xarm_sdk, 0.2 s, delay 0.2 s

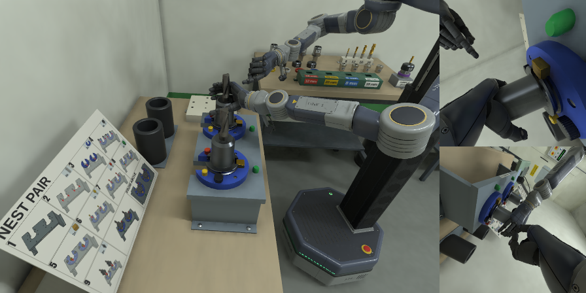R 560 -205 277, 97 -16 -17, 17 99 0, 0, tips 32 78 94, 29 110 121, 5 40 63, -10 38 59, -22 37 55. L 695 -57 229, 94 -18 -29, 18 98 -3, 89, tips 15 5 124, 21 -99 125, 3 -99 125, -13 -100 122, -28 -100 105. Base. Camera 806 675 656, -14 -76 -64, -99 16 3
right.set_servo_cartesian([559.5, -205.0, 277.0, 178.8, 80.1, 169.2])
right.set_gripper_position(0)
right.move_thumb(32.4, 78.5, 94.4)
right.move_index(28.6, 109.6, 121.4)
right.move_middle(5.3, 40.5, 63.5)
right.move_ring(-9.7, 37.6, 58.9)
right.move_little(-21.8, 37.3, 54.7)
left.set_servo_cartesian([695.1, -57.1, 228.9, -173.9, 73.1, 175.7])
left.set_gripper_position(791)
left.move_thumb(14.6, 5.3, 123.6)
left.move_index(21.0, -99.1, 125.5)
left.move_middle(3.5, -99.0, 125.1)
left.move_ring(-12.8, -99.6, 121.9)
left.move_little(-28.0, -99.6, 104.9)
base.move(0.0, 0.0, 0.0)

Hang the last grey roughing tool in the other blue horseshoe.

right.set_servo_cartesian([560.1, -206.1, 276.6, 178.5, 80.0, 168.9])
right.move_thumb(32.5, 78.3, 94.6)
right.move_index(28.7, 109.6, 121.3)
right.move_middle(5.3, 40.5, 63.4)
right.move_ring(-10.4, 37.4, 58.5)
right.move_little(-21.7, 36.6, 55.2)
left.set_servo_cartesian([665.5, -53.0, 228.6, -174.6, 72.4, 175.6])
left.set_gripper_position(780)
left.move_thumb(15.5, 4.1, 124.6)
left.move_index(20.9, -99.1, 125.8)
left.move_middle(3.6, -99.2, 125.1)
left.move_ring(-12.2, -99.2, 121.7)
left.move_little(-27.4, -99.3, 105.1)
base.move(-0.1, 0.0, 0.0)
